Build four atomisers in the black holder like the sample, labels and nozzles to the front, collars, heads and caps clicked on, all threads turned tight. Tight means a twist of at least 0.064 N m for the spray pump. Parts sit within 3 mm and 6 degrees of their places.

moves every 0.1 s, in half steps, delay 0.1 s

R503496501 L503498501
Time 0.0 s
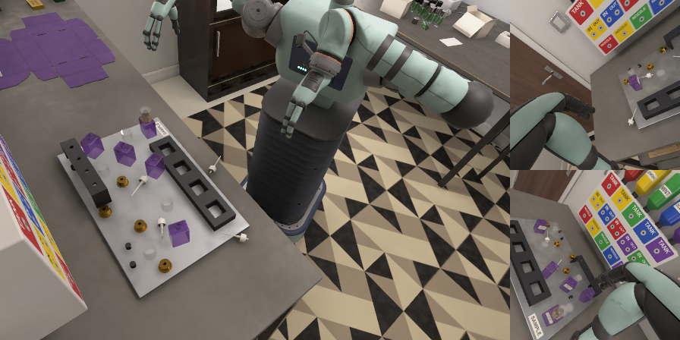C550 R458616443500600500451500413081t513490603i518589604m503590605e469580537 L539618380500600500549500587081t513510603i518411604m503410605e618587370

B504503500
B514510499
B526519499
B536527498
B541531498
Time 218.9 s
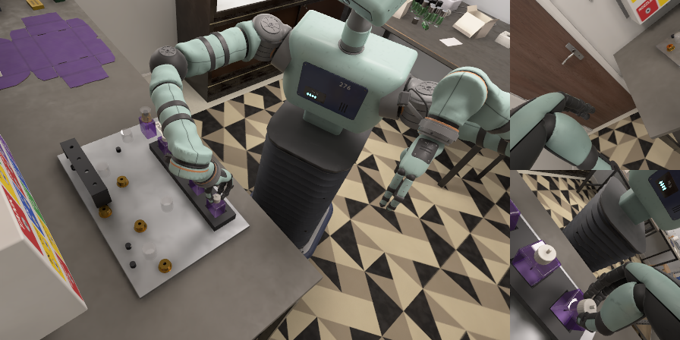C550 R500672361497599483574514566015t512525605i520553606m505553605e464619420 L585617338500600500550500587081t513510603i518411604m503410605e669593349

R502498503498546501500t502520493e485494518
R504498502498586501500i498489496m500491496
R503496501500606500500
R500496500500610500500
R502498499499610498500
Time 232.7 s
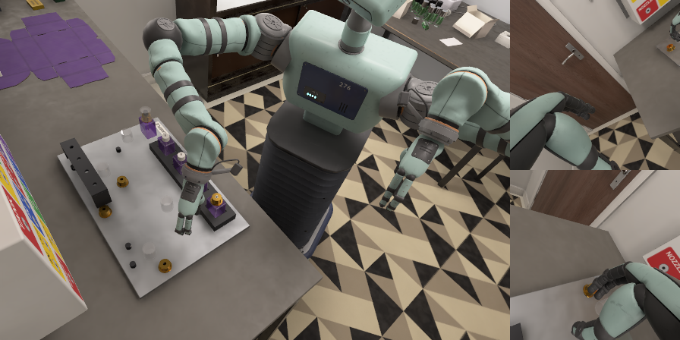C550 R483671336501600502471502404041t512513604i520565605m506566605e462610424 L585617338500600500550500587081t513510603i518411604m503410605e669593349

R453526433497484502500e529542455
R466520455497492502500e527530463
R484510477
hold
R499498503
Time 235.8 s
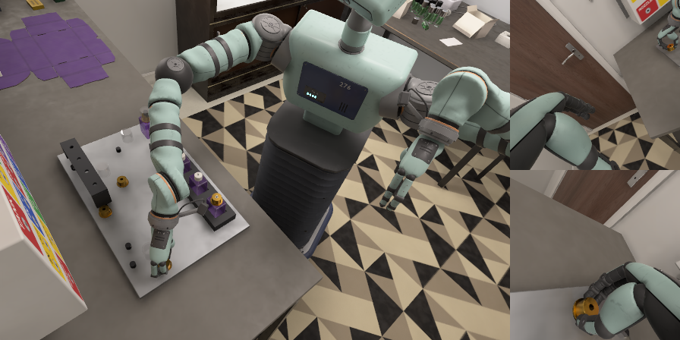C550 R473688322500600500481501402019t513522604i520552606m505554605e468622415 L585617338500600500550500587081t513510603i518411604m503410605e669593349

R501460506t501510498m500496499
R507462526
R512468551500498500500i499493498
R518464580500494500500t501511497e458458558
R523456603500494500500t501512497i499492498m500495498
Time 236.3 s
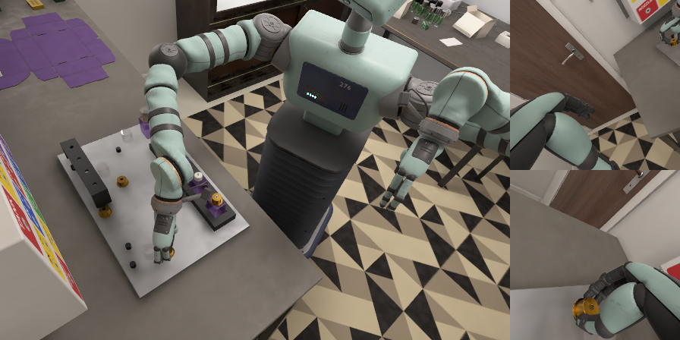C550 R475678331500600500483500401018t512522604i520552605m505554605e461614424 L585617338500600500550500587081t513510603i518411604m503410605e669593349

R527450615500492500500t502513497
R529448618502488499500
R530452620503486498500
R529456618503486498500
R528466612502486499500
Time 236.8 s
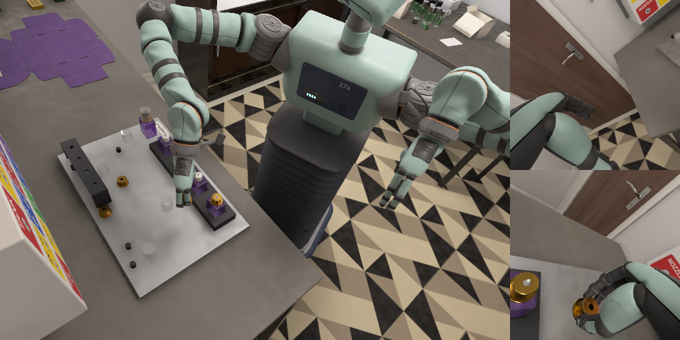C550 R482667359500600499492499400018t512522604i521552606m506554605e453605445 L585617338500600500550500587081t513510603i518411604m503410605e669594349

R525480599502488499500
R517504567
R508522533
R503518512
hold
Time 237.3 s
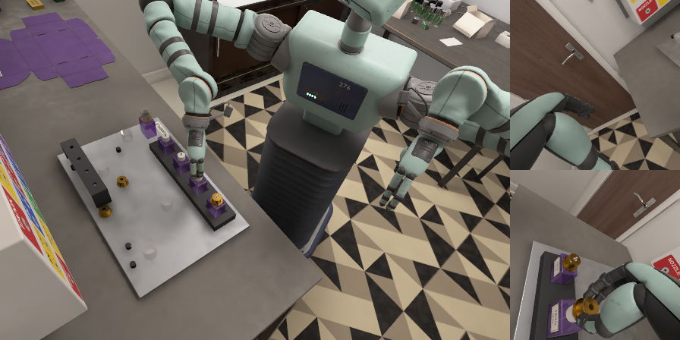C550 R486667377500600500499500400018t512522604i521552606m506554605e451602463 L585617338500600500550500587081t513510603i518411604m503410605e668594349

hold
hold
hold
R503498501497500499500
R504500500
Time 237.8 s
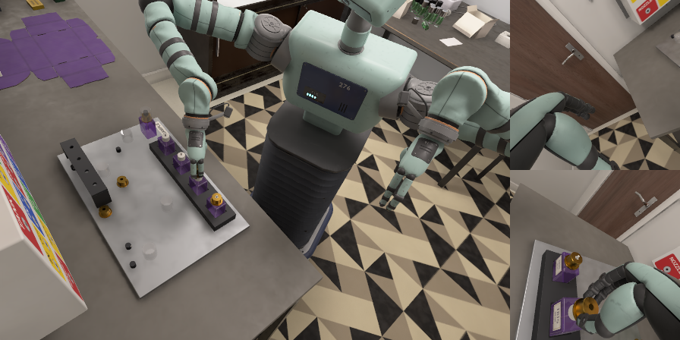C550 R487667377500600499499499400018t512522604i521552606m506554605e451602463 L585617338500600500550500587081t513510603i518411604m503410605e668594349

R503504501
R501506502
R501508502
R501508502
R501510502i498491497
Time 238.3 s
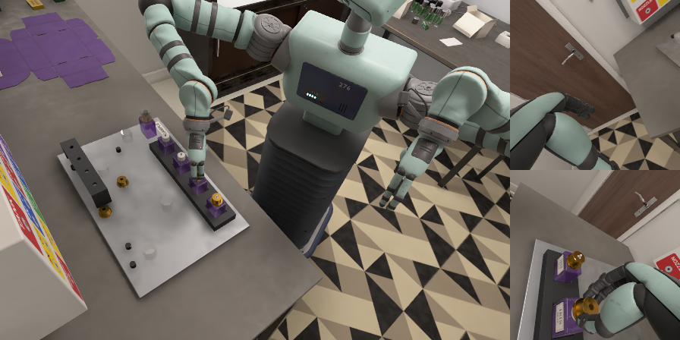C550 R487669377500600499499499400018t512522604i521552606m506554605e450604462 L585617338500600500550500587081t513510603i518411604m503410605e668594349

R502510503
R502508503e500500493
R501506502
hold
hold
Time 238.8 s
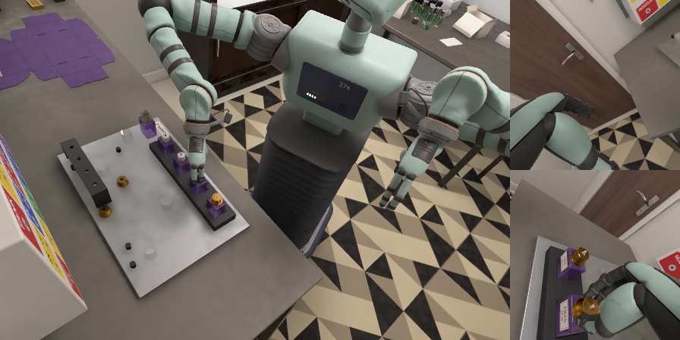C550 R487672377500600499499499400018t512522604i520552606m506554605e450604462 L585617338500600500550500587081t513510603i518411604m503410605e668594349

hold
R501500502t503521493i498487495m499491496
R501504502t504529488i497484493m499488494
R501508502i497483493m499488495
R501512502t504530488m500487495
R501516502i496483493
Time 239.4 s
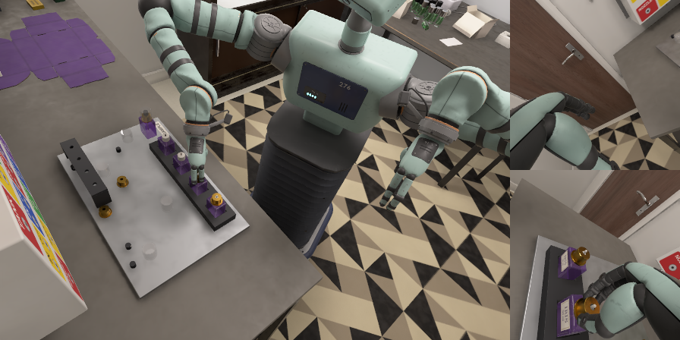C550 R487673377500600498498498400016t512523604i521551605m505553604e450605461 L585617339500600500550500587081t513510603i518411604m503410605e668594349

R501520502500498500500
R499524503i497485494
R498526504
R498500501502500499500
hold
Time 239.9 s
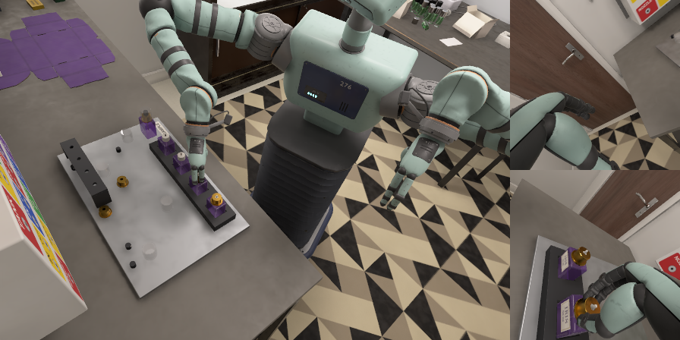C550 R487673377500600498499498400016t512523604i521550605m506553605e450605461 L585617338500600500550500587081t513510603i518411604m503410605e668594349

R501502502
hold
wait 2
R501498502
hold
R501498502 L501498502
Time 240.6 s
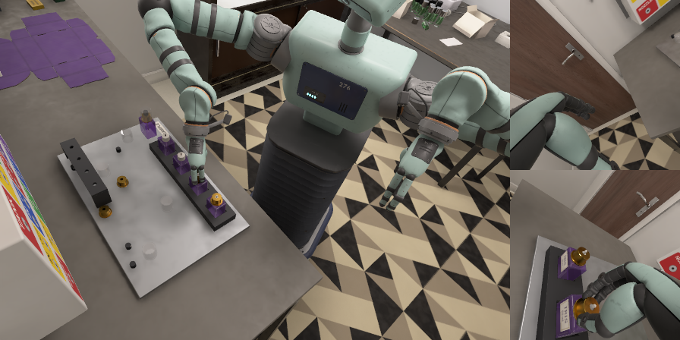C550 R487673377500600498499498400016t512523604i522550605m506553605e450605461 L585617338500600500550500587081t513510603i518411604m503410605e668594349

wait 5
R502500503t504526490i496487495m499489495
Rt501512497i498495498m499495498
R502502503t500499500i500501500m500501500
Rt500499500
R502500503501498502500t500498500i500501500m501501500
Rt500498500i500502500m500502500
R502500503500498500500t500496500i500505500m500505500
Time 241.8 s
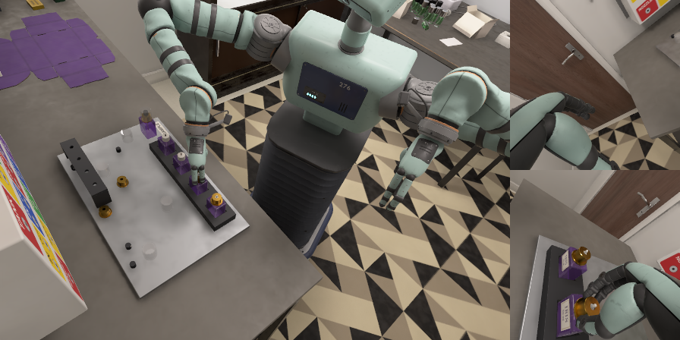C550 R487673377500600498500498400021t512520604i522553605m506555605e450605461 L585617338500600500550500587081t513510603i518411604m503410605e668594349

R501494502t501492500i500513500m500512501
R501472502500502500500i499512500m500514501
R497452502m500508500
R481458504i498503500m500501500
R458476504
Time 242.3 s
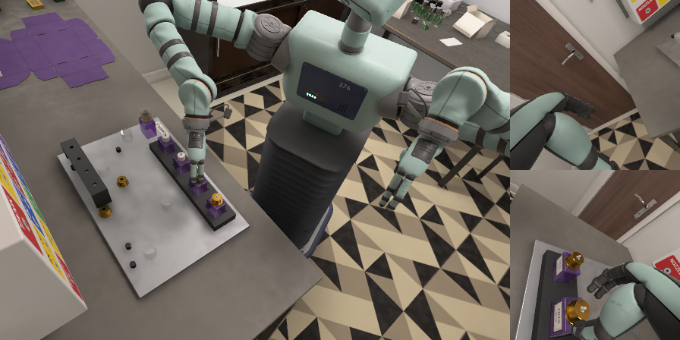C550 R485666378500600498500498400042t513513604i521566605m506567605e451601464 L585617338500600500550500587081t513510603i518411604m503410605e668594349

R423496504502496499500i499500500
R392510507502490499500t500501500
R377520509500486500500
R372526509501484502500
R374530508502484503500
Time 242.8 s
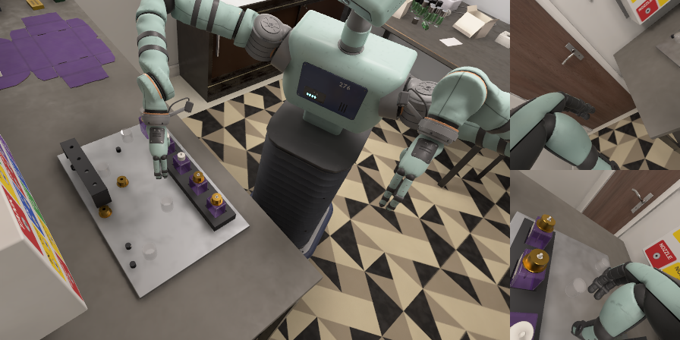C550 R456670379501600500509500400041t513513604i520566605m506566605e451603472 L585617338500600500550500587081t513510603i518411604m503410605e668594349

R383530507502486503500
R406526507501492502500
R438518505
R470508504499498503500
R494500501
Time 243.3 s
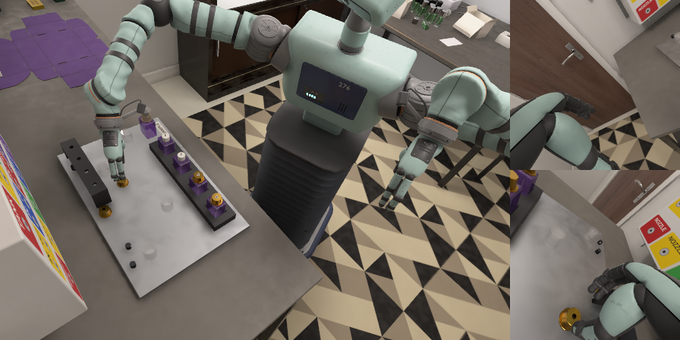C550 R434676380500600501516500401040t513513604i520566605m506566605e450610469 L585617338500600500550500587081t513510603i518411604m503410605e668594349

hold
R503496501
R503502501
R502522499
R502540499
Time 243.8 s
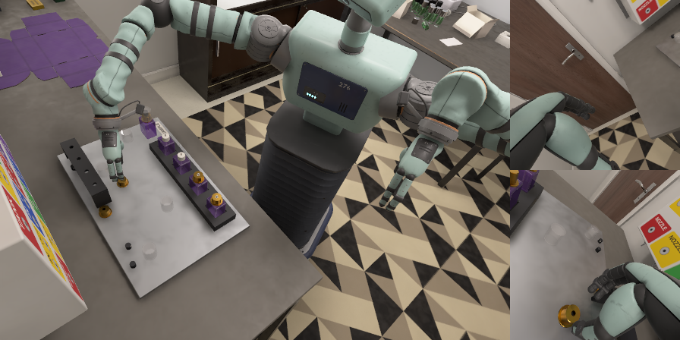C550 R434677380500600500516501401040t513513604i520566605m506566605e450610469 L585617338500600500550500587081t513510603i518411604m503410605e668594349

R500548500e498520480
R500542500
R501524502
R504506502
hold
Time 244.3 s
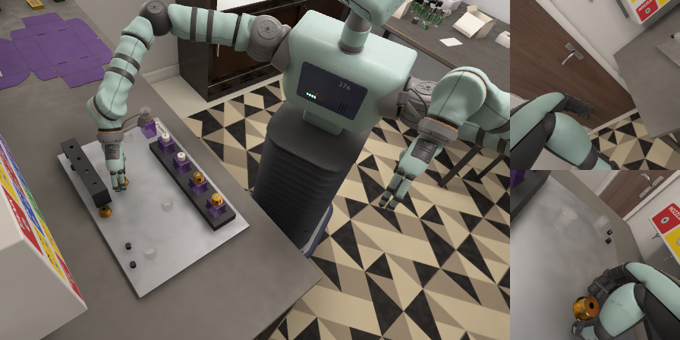C550 R434688380500600501516501401040t513513604i520566605m506566605e449614466 L585617338500600500550500587081t513510603i518411604m503410605e668593349

hold
hold
hold
R502496499
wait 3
Rt500505500i500495500m500495500
hold
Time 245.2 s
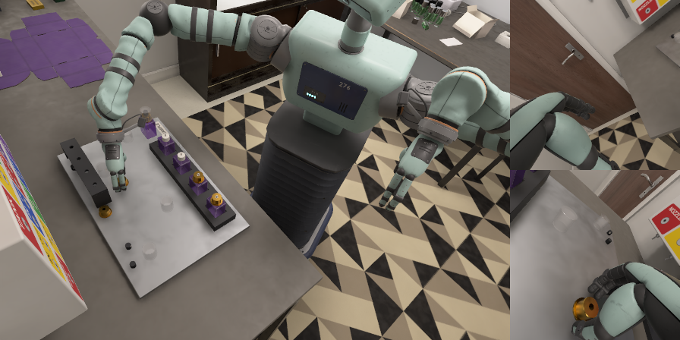C550 R434688380500600501516501401040t513513604i520566605m506566605e449614466 L585617338500600500550500587081t513510603i518411604m503410605e668593349

Rt500505500i500495500m500495500
Rt500504500i500495500m500495500
Rt500504500i500495500m500495500
Rt500504500i500495500m500495500
Rt500504500i500495500m500495500
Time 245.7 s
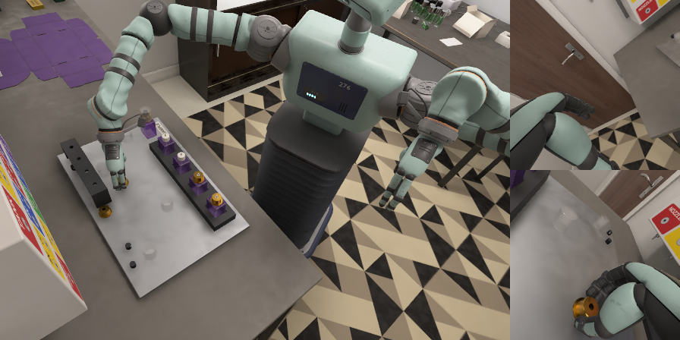C550 R434688380500600501516501401025t513520605i520557605m506557605e449614466 L585617338500600500550500587081t513510603i518411604m503410605e668593349

Rt500504500i500495500m500495500
Rt500499500i500494500m499500500
Rt500504499i500498499m499498499
Rt501510497i499497498m499496498
Rt501513497m500495498
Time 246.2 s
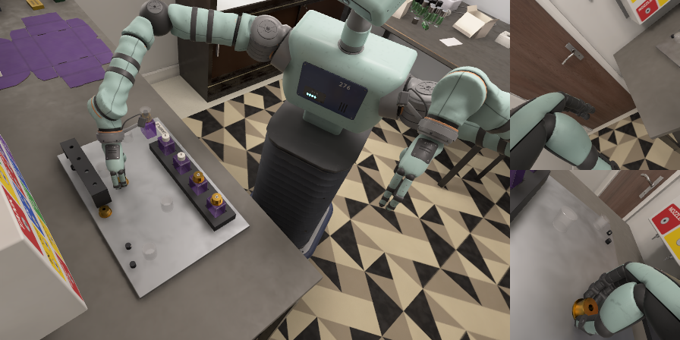C550 R434688380500600501516501401020t513521605i520553605m505554605e449614466 L585617338500600500550500587081t513510603i518411604m503410605e668593349

R503484501t501510497
R503464501t500509498i500496499
R513458506t500509498i500495499
R533462513500498500500m500495498
R557460521t500510498i499495499
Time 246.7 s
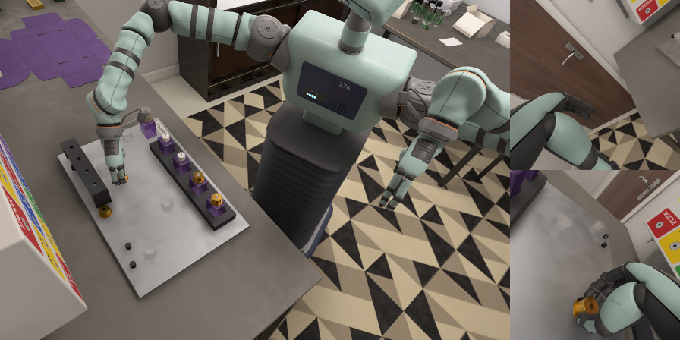C550 R436681380499600500516501401019t513523604i520554605m505554605e450610469 L585617338500600500550500587081t513510603i518411604m503410605e668593349

R581448530t501512497i499495499m500494498
R597440537t501514496i499494498m500493497
R605436539
R604444538
R599458536
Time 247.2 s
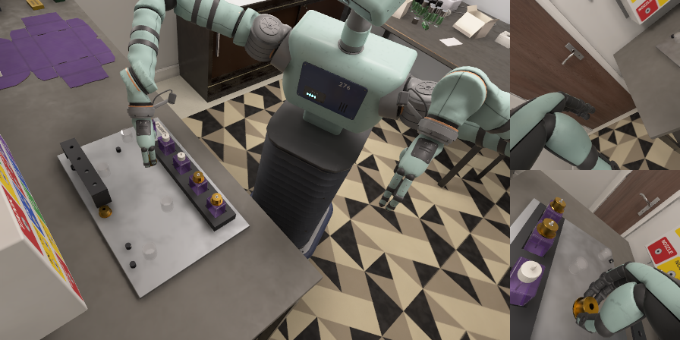C550 R460667389499600500516500401018t513523604i521553605m506554605e453600482 L585617338500600500550500587081t513510603i518411604m503410605e668593349

R578482528
R544510515
R519520508
R507512503
hold
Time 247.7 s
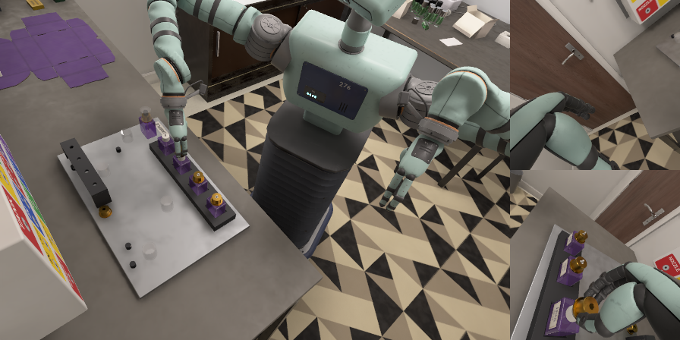C550 R473667394499600500516501401018t513523604i521553605m506554605e454599484 L585617338500600500550500587081t513510603i518411604m503410605e668594349

hold
hold
R501498502498500501500
R501498502496500500500
R501500502
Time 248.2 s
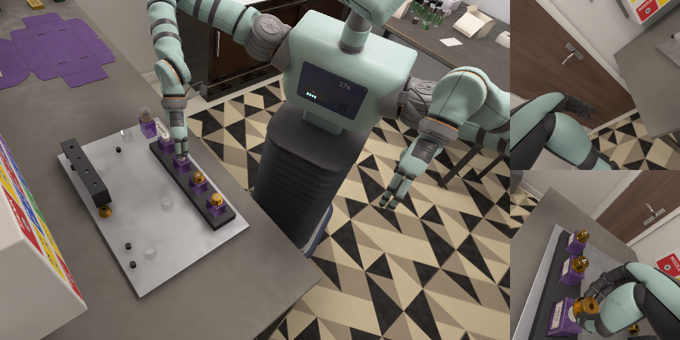C550 R473667394499600500517500401018t513523604i521553605m506554605e454599485 L585617338500600500550500587081t513510603i518411604m503410605e668594349

R501506502498500501500
R501508502
R501508502
R501508502
R501508502
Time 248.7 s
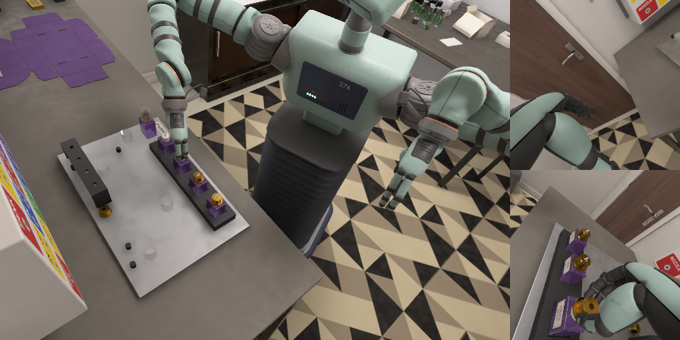C550 R473669394499600498517498401018t513523604i521553605m506554605e454600485 L585617338500600500550500587081t513510603i518411604m503410605e668594349

R501508502
R501508502
R503506501
hold
R501498502
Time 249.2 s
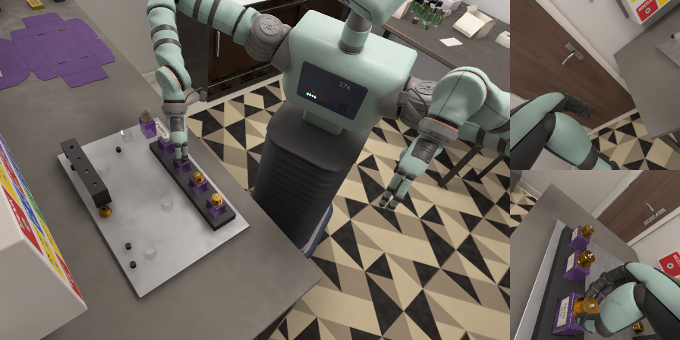C550 R473672394499600498517498401018t513523604i521553605m506554605e453601484 L585617338500600500550500587081t513510603i518411604m503410605e668594349

hold
hold
hold
Rt502516495i498492498m499492497
R501502502t503525490i497488496m499488495
R501508502t503529488i497486495m499486494
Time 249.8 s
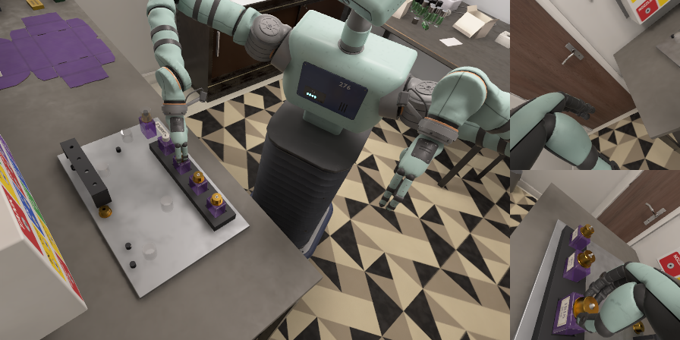C550 R473672394499600498517498401018t514524604i520553605m505554605e453601484 L585617338500600500550500587081t513510603i518411604m503410605e668593349

R501510502i498485495m500485494
R501514502
R501518502
R501522502
R502526503
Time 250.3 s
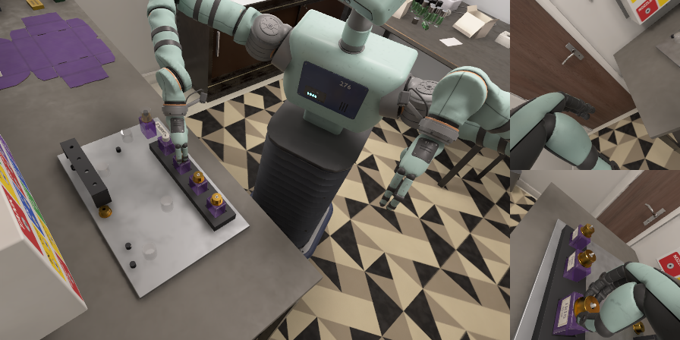C550 R473673393499600497517498401017t513523604i521552605m506553605e453602483 L585617338500600500550500587081t513510603i518411604m503410605e668594349

R498498501500500500500
R498498501502500499500
hold
hold
hold
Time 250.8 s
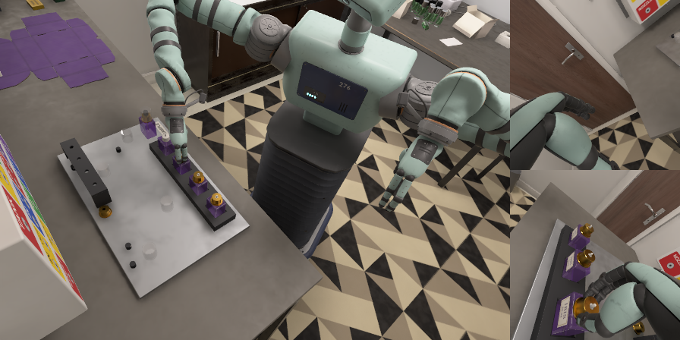C550 R473673393499600498516498401017t513523604i521552605m507553605e453602483 L585617338500600500550500587081t513510603i518411604m503410605e668594349

hold
R501498502
hold
L501498502
R501498502
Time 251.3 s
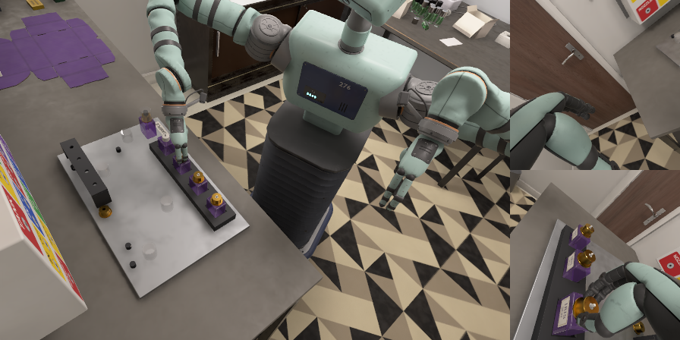C550 R473673393499600498516498401017t513523604i521552605m507553605e453601483 L585617338500600500550500587081t513510603i518411604m503410605e668594349

hold
Rt501516495i498493498m499493497
R502502503t500499500i500499500m500499500
Ri500501500m500501500
R502500503502498499500t500499500i500502500m500502500
Rt500499500i500502500m500502500
R501500502500498500500t500498500i500503500m500503500
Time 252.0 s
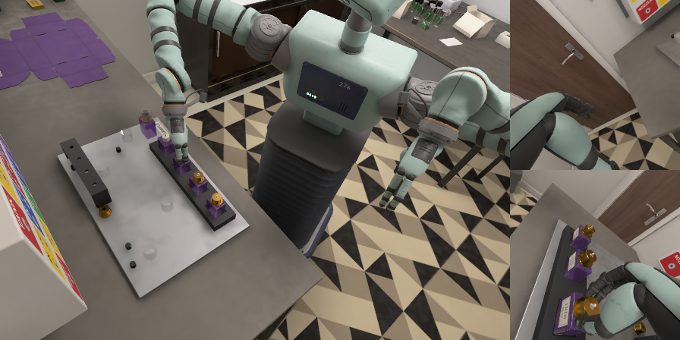C550 R473673394499600498517498402022t513520605i521554605m506555605e453601483 L585617338500600500550500587081t513510603i518411604m503410605e668594349

Rt500492500i500509500m500510500
R501498502t500492500i499511500m500514500
R501486502t500494500m499515500
R501462502500502500500t500498500m499505500
R495456496500504500500m499499500
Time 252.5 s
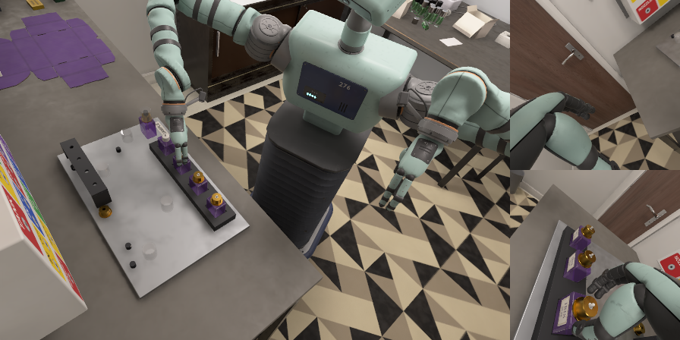C550 R473670394499600498517498402042t512513605i520565605m506569605e454600485 L585617338500600500550500587081t513510603i518411604m503410605e668594349

R484468484500506500500
R460486465500514500500m500498500
R434500441500528500500
R421510431502544499500
R418514430503558501500
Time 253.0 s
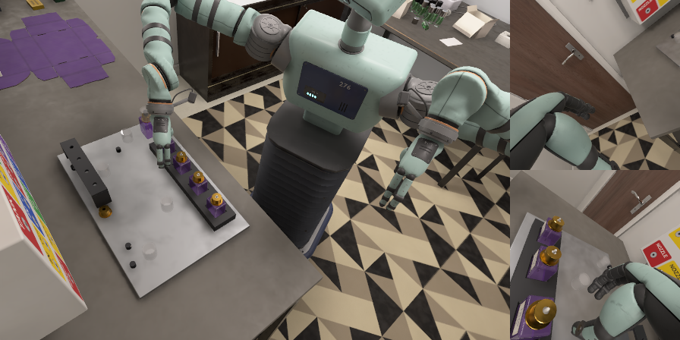C550 R462667384500600499501499400041t512513605i520566605m505566605e452601479 L585617338500600500550500587081t513510603i518411604m503410605e668594349

R421518431501564502500
R421520431498566501500e494522417
R421522431498564501500e500522411
R417526428498554501500e506526405
R427526437499540503500e509532415
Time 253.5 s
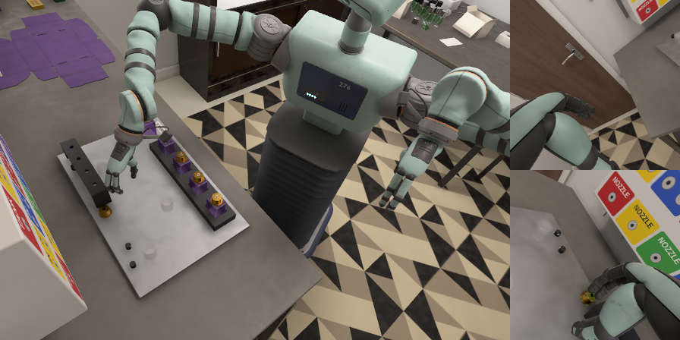C550 R438674363502600501443501418041t512513605i520566605m505566605e451608454 L585617338500600500550500587081t513510603i518411604m503410605e669593349

R446520453499522503500
R467510473499510503500
R487502489
hold
R501498502498500501500
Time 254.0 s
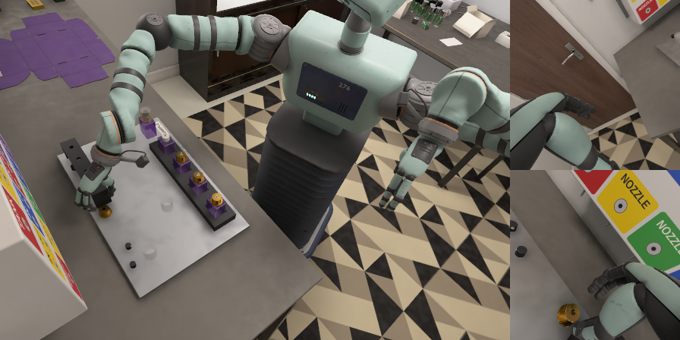C550 R429677356501600501435501424041t512513605i520566605m505566605e452612445 L585617338500600500550500587081t513510603i518411604m503410605e669594349

hold
hold
hold
R501518502
R501540502
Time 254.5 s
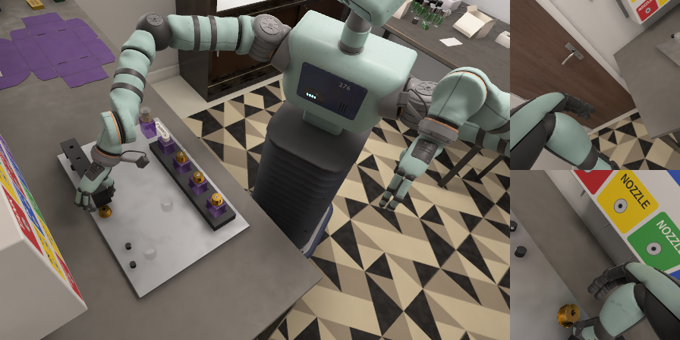C550 R429678355501600500435501424041t512513605i520566605m505566605e452613445 L585617338500600500550500587081t513510603i518411604m503410605e669594349

R500544500
R503540501
R503522501
hold
R502496503
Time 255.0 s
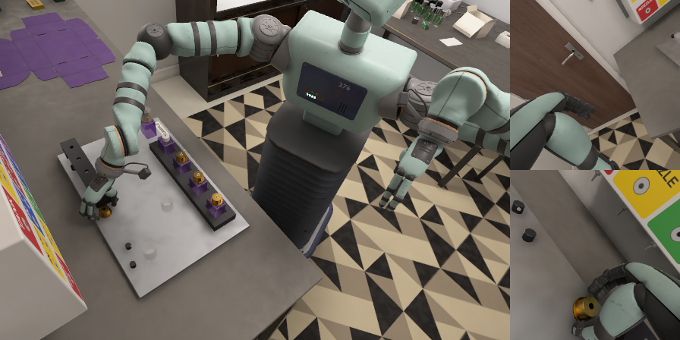C550 R429688355501600500435501424041t512513605i520566605m505566605e452618443 L585617338500600500550500587081t513510603i518411604m503410605e669594349

hold
Rt500503500i500497500m500498500
Rt500505500i500495500m500496500
Rt500505500i500495500m500496500
Rt500505500i500495500m500496500
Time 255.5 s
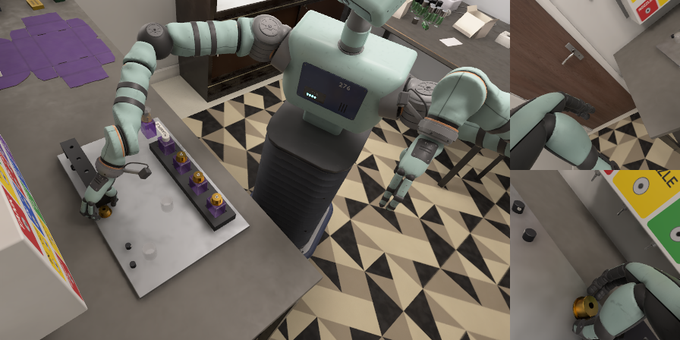C550 R429688355501600500435501424033t513517605i520562605m505563605e452618443 L585617338500600500550500587081t513510603i518411604m503410605e669594349

Rt500504500i500495500m500496500
Rt500504500i500495500m500496501
Rt500504500i500495500m500496501
Rt500505500i500495500m500495500
Rt500505500i500494500m500494500
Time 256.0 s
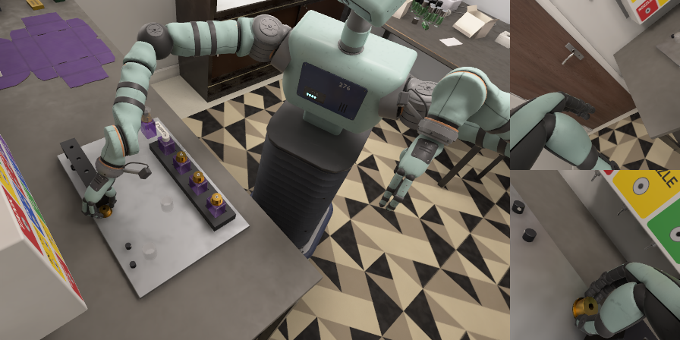C550 R429688355501600500435501424022t513522605i520555606m505557606e452618443 L585617338500600500550500587081t513510603i518411604m503410605e669594349

Rt500499500i500499500m500494500
Rt500504499i499498499m500499499
Rt501510497i499496498m500498498
Rt501515496i499494498m500497498
Rm500495498
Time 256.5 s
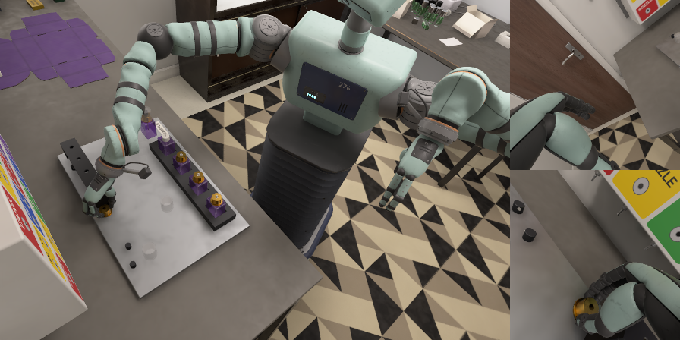C550 R429688355501600500435501424019t513523604i520553605m505555605e452618443 L585617338500600500550500587081t513510603i518411604m503410605e669594349

R501494502i499493498
R501476502m500494498
R501454502
R502434503501498502500
R507418508500496500500t501513496
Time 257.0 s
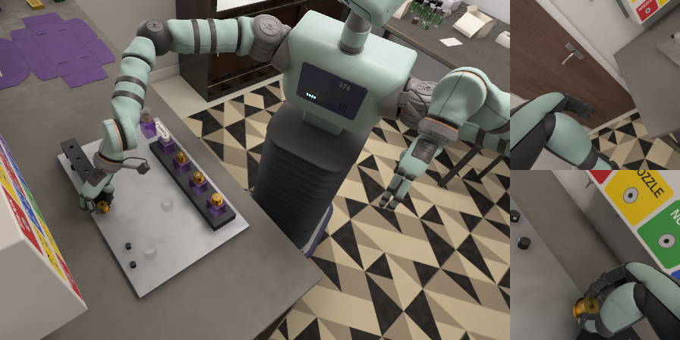C550 R429679355500600501435500424018t512523604i520553605m505555605e452614445 L585617338500600500550500587081t513510603i518411604m503410605e669594349

R511400519500494500500e498450524
R519392531500490500500
R529398552500478500500
R540416574500466500500
R548444590502452499500
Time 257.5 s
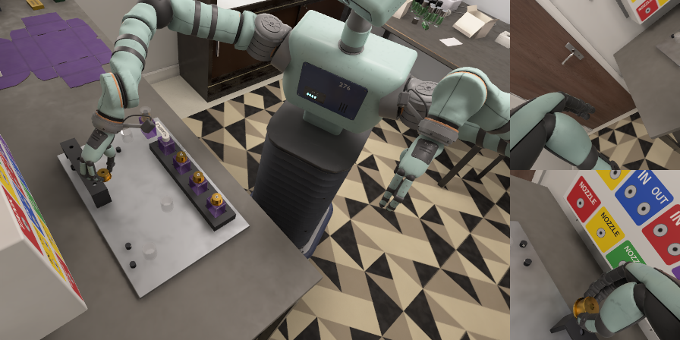C550 R436654366499600500449499414018t512524604i520553605m505555605e451601461 L585617338500600500550500587081t513510603i518411604m503410605e669593349

R553472599502442499500
R555496600501436497500
R555514600501434497500
R554528598502436499500
R554540598502442499500
